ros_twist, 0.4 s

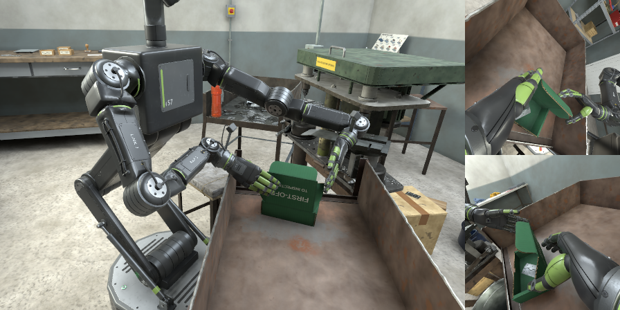R 385 97 760, 35 73 -59, 91 -42 2, 84, tips 15 -3 124, 21 96 125, 4 96 125, -13 97 122, -28 97 106. L 504 190 812, -83 -48 -28, -55 65 53, 30, tips 55 -104 75, 27 -144 97, 4 -153 102, -17 -145 98, -40 -123 85. Base. Camera 740 -744 1253, -46 79 -41, 86 51 2

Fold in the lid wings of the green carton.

right_twist: {linear: {x: 0.005, y: -0.009, z: 0.000}, angular: {x: 0.00, y: 0.00, z: 0.13}}
right_gripper: {position: 0.089}
right_thumb: {thumb_x: 0.000, thumb_y: -0.003, thumb_z: 0.000}
right_index: {index_x: 0.000, index_y: 0.004, index_z: 0.000}
right_middle: {middle_x: 0.000, middle_y: 0.004, middle_z: 0.000}
right_ring: {ring_x: 0.000, ring_y: 0.004, ring_z: 0.000}
right_little: {little_x: 0.000, little_y: 0.003, little_z: -0.001}
left_twist: {linear: {x: 0.002, y: -0.001, z: 0.001}, angular: {x: 0.00, y: 0.00, z: 0.00}}
left_gripper: {position: 0.030}
left_thumb: {thumb_x: 0.000, thumb_y: 0.000, thumb_z: 0.000}
left_index: {index_x: 0.000, index_y: 0.000, index_z: 0.000}
left_middle: {middle_x: 0.000, middle_y: 0.000, middle_z: 0.000}
left_ring: {ring_x: 0.000, ring_y: 0.001, ring_z: -0.001}
left_little: {little_x: 0.000, little_y: 0.000, little_z: 0.000}
cmd_vel: {linear: {x: 0.000, y: 0.000}, angular: {z: 0.000}}
